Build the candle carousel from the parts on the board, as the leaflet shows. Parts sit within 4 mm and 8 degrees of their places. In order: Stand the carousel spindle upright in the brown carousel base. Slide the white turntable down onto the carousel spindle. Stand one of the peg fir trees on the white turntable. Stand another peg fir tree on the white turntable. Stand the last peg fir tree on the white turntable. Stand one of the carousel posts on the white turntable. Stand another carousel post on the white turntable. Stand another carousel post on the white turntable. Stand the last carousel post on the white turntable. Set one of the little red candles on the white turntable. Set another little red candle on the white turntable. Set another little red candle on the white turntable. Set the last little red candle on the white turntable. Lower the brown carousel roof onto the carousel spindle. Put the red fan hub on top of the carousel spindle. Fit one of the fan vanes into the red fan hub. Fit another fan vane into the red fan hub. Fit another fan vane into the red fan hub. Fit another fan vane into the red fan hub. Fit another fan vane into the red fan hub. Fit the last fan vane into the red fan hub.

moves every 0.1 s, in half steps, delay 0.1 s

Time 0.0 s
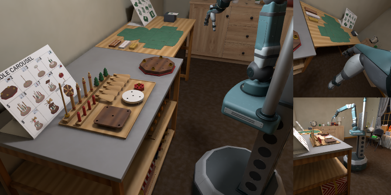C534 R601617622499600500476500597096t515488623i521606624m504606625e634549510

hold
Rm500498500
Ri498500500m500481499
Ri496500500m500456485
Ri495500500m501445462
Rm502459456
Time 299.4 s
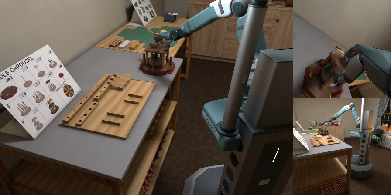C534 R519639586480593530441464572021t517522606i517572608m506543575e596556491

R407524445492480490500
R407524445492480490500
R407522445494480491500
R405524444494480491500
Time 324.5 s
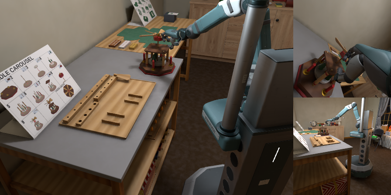C534 R531633585478588542445453569018t517524606i517570608m507544574e603552484

R553502547500514500500
R550498557500514500500
R541500563500512500500
R529500559500510500500
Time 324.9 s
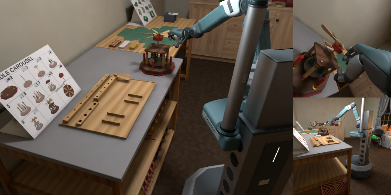C534 R541634596481588544451453574018t517524606i517570608m507544574e604553488

R519500550500506500500
R509498528
R505500511
R503500502500500500500
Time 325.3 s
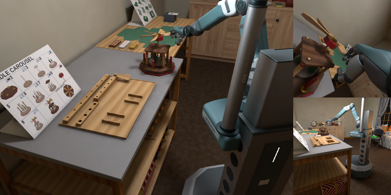C534 R544634604483588545454453576018t517524606i517570608m507544574e603555493

hold
hold
R493492483498496499500t499498500i499502500
R484488464498494496500
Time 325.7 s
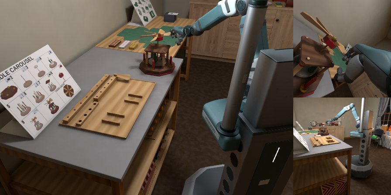C534 R544634604484588545454453576018t517524606i517570608m507544574e603555493

R471500441496488492500i500502500
R458522424492484490500
R446532416491480489500
R437536415491478489500
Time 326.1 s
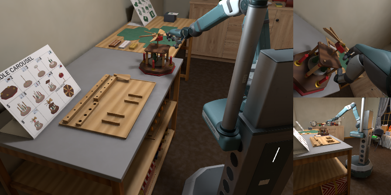C534 R537636590485591539444459572021t516522606i517572608m507544574e603553487

R430536422491478489500
R423536429491476489500
R413536437492476487500
R405536444492476487500
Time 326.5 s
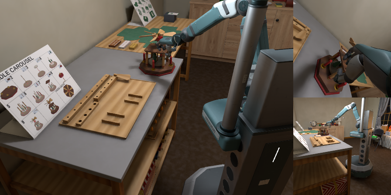C534 R522644574487594531429469563021t516522606i517572608m507544574e600553485

R400536455494476488500
R397534462494478488500
R394532470495480489500
R393530479495482489500
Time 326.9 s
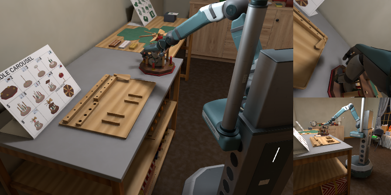C534 R501652565492597525417480551021t516522606i517572608m507544574e589558490

R392528488497484491500
R390528494496484492500
R390526501496486492500
R390526504499488492500
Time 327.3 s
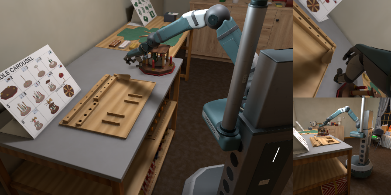C534 R478658563497598521410489541021t516522606i517572608m507544574e573569496

R393528506497488493500
R401528506497490493500
R428532506501492496500
R459532503501496498500
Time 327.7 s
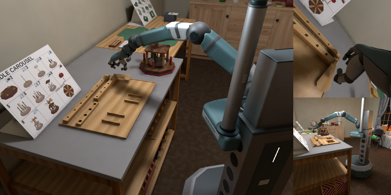C534 R456664564502598519406496533021t516522606i517572608m507544574e557587502

R483518503
hold
R500500500
hold
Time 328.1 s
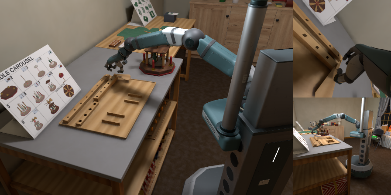C534 R453668564502598519405496532021t516522606i517572608m507544574e553595503

R500502500500500500500t501505500i500495500
R500510500
R500520500i501495500
R500524500i500495500
R500522500t500501500i500495500
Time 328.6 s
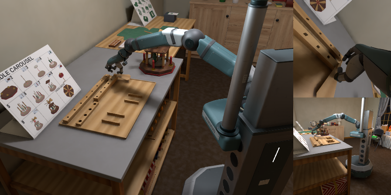C534 R453670564502598519405496532014t517526606i517568608m507544574e553596504

R501512498t500502500i500495500
Rt500503500i500495500
R500500500t500504500i500499500
Rt500504500i500501500
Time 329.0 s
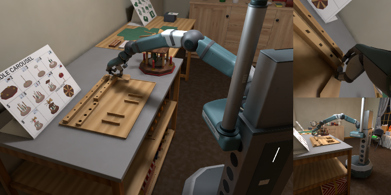C534 R453673564502598519405496532009t517529606i518562608m507544574e552597504

Rt500499500i500499500
Rt501502498i501494497m500500498
Rt501504498i502492497m500500497
Rt501504498i501494497m500500497
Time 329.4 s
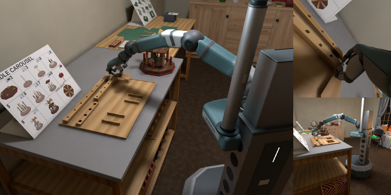C534 R453673564502598519405496532008t517530606i518562608m507544574e552597504

Rt500505498i501493497m500500497
Ri501492497m500500497
Rt500506497m500500497
Rt500507497i501491496m500500497
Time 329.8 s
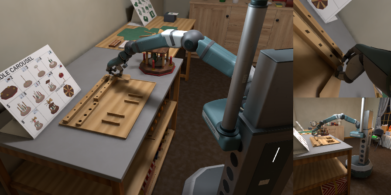C534 R453673564502598519405496532008t518530607i518562608m507544570e552597504

hold
Rt500508496i502490495m500500497
R502500501
R500488500t500509495i502489494m500501498
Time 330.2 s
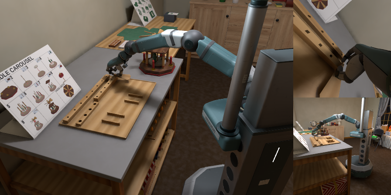C534 R453673564502598519405496532008t518530607i518562608m507544567e552597504

R500474500
R500466500
R502464501t501510495i503488494m500500498
R502452501
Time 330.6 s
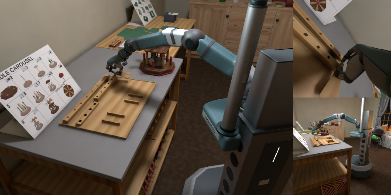C534 R453669564502598519405496532008t518530607i518562608m507545565e553595503

R505434503
R516412509500504500500
R527400517498506499500
R540400523498508499500
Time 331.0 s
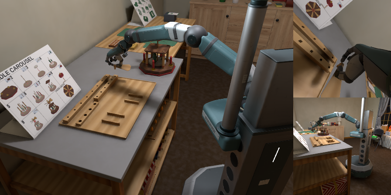C534 R453658565502598519406496533008t518530607i520561609m507545563e556590502

R552408531497510498500
R566418539496514499500
R576430545496516499500
R582442550496518499500
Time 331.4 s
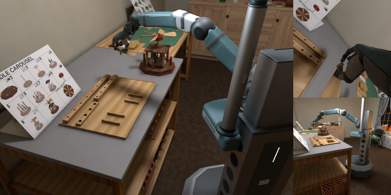C534 R465635571504599516409497541008t518530607i520561609m507545563e563582503

R587452553495518497500
R592460557495520497500
R595466556494520498500
R595470556496520499500
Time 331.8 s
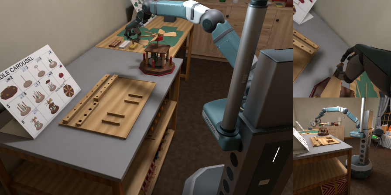C534 R481625581507599513414499551008t518530607i520561609m507545563e572574504

R596470557496522499500
R594472558494522498500
R592478557494520498500
R589488555496520499500
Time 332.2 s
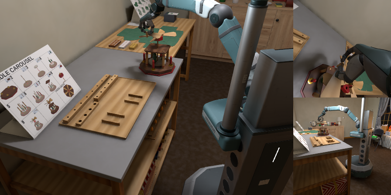C534 R501618592508599507424502565008t518530607i520561609m507545563e581571507

R582500547496518499500
R558518536498512499500
R536528522498508499500
R519520511
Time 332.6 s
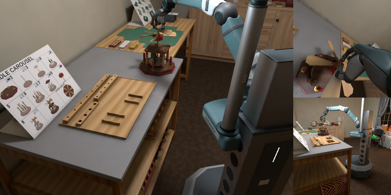C534 R520617603510599503434505575008t518530607i520561609m507545563e586569510

hold
Rt502510494i500489494
R500500500
hold
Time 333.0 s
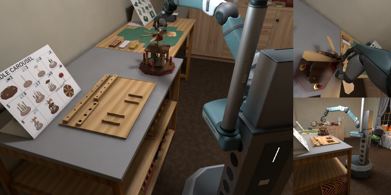C534 R522620605510599502435505576008t518530607i520561609m507545563e587569510

R500502500499502502500
R498502499499504502500
R497502500498504503500
R497502500498506503500
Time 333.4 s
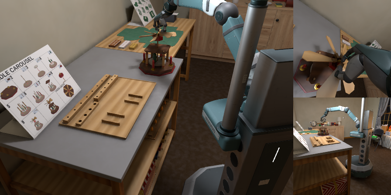C534 R522620605509600501436505577008t519530607i519561608m507545563e587569510

R498502499498506503500
R498502499498504503500
R498506499
R498510499
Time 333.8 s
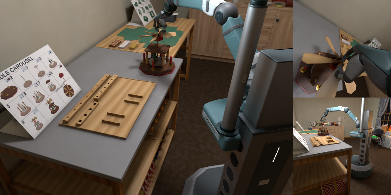C534 R521621604507600499439505579008t519530607i519561608m507545563e587570510

R500506500500500500500
hold
hold
hold
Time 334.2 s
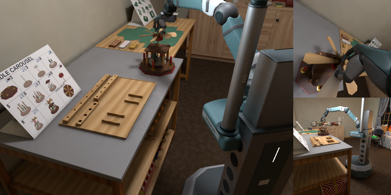C534 R521622604507600499439505579008t520530607i519561608m507545563e587570510

R501502498501498498500
R501502498501496498500
R501502498503496500500
R500502500503496500500
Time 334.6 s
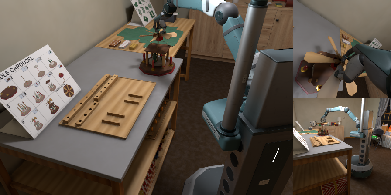C534 R521622604508600500438505579008t520530607i519561608m507545563e587569510

R502504501503496500500
R502504501503496500500
R501502498503496500500
R501502498503496500500
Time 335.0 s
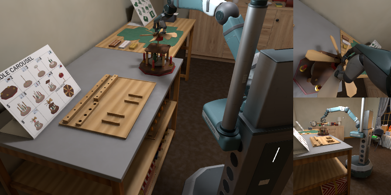C534 R521623604508600502436504577008t520530607i519561608m507545563e587569509

R500504500504496498500
R502504501503496500500
Rt499511494
hold
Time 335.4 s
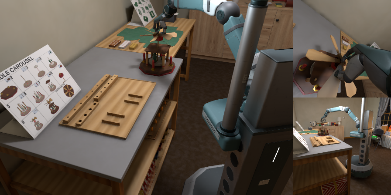C534 R522623604509599505434502575008t520530607i519561608m507545563e588568509

R500504500500500500500
hold
Rt500508496i501492496
Rt500503499i500497499
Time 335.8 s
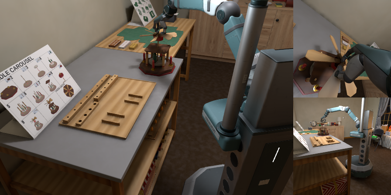C534 R522623604509599506434502575008t519530607i519561608m507545563e588568508

R502502501t500499500i500501500
R502500501t500496501i500503500
R500498500t500494500i500506500
R500488500t499494500i499508500m500499505
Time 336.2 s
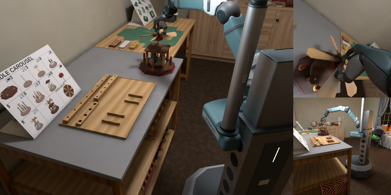C534 R522623604509599505434502575011t519528608i519563608m507545563e588568508

R503480500t498497499m500498507
R515488493i499503499m500498507
R524500487500502500500t499501499m499500506
R527512485m499501504
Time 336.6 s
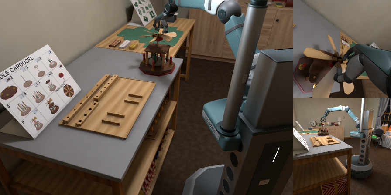C534 R524621603509599506434502575018t518524607i518570608m507542570e589567507

R522520489500502500500i499500500m500501503
R513526495
R506524499
R502504501
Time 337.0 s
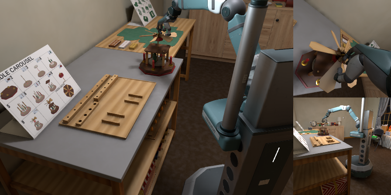C534 R527625601509599505435502576017t517524606i517570608m506543574e591564504

R500484500
R500484500
hold
hold
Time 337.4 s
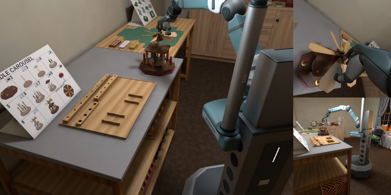C534 R527624601509599506435502576017t517524606i517570608m506543574e592564504

hold
R502480501
R502460501
R500456500
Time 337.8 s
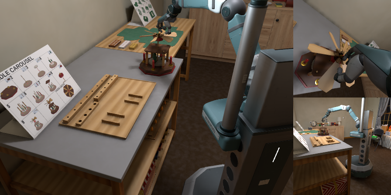C534 R527622601509599505435502576017t517524606i517570608m506543574e592564504

R501462498
R500478500
R500492500
hold
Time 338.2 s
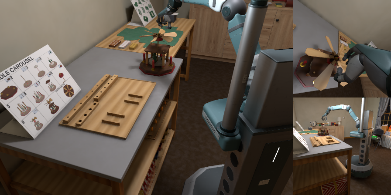C534 R528614601509599505435502576017t517524606i517570608m506543574e592563504

hold
Rt499495500i499506500
Rt498487507i498516511
Rt498482515i498526518
Rt499473516i500527513
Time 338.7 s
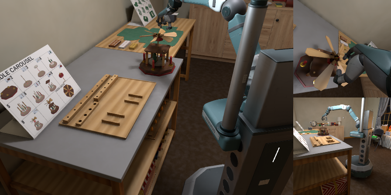C534 R527614601509599505435502576031t516516611i515581616m506543574e592563504

Rt500475509i501516504
Rt500485502i501508499
Rt499493499
hold
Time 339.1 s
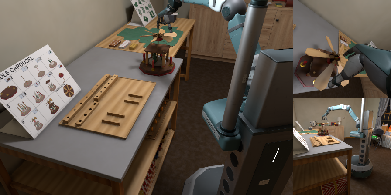C534 R528614601509599505435502576071t515488623i515605624m506543574e592563504

hold
R503488495500504503500
R507478490500508507500
R511480481500516514500
R514490473499520519500
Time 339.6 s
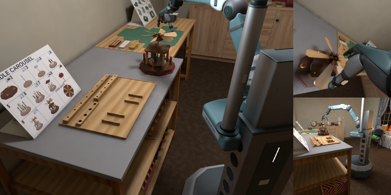C534 R528611600506600505439499579072t515488623i515605624m506543574e593562502

R518496467500524522500
R520500465499526526500
R519504462501526527500
R519506462499526526500
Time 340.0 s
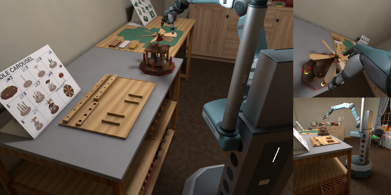C534 R531611593489599505455490589072t515488623i515606624m506543574e599556492

R519506462498524528500
R519506462498524528500
R519504462497524529500
R521506463497524529500
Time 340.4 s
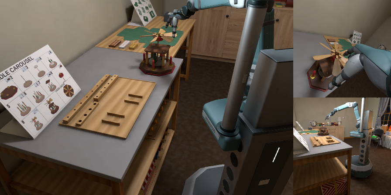C534 R535612584469595508476484596072t515488623i515606624m506543574e606551481

R521506463498522530500
R520506460498520530500
R520508460495520531500
R519512462495520531500
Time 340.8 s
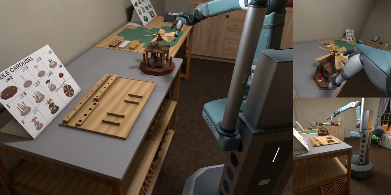C534 R539613576449585513496482598072t515488623i515606624m506543574e613549471

R518524464495518531500
R518542464497516529500
R513570470497512525500
R509594480497508518500
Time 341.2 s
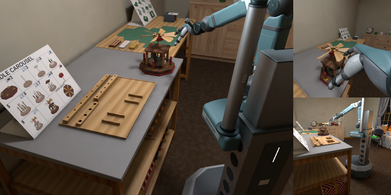C534 R542619568433572519513486598072t515488623i515606624m506543574e617548463

R504606491497504508500
R502604497
R500584500500500500500
R500558500
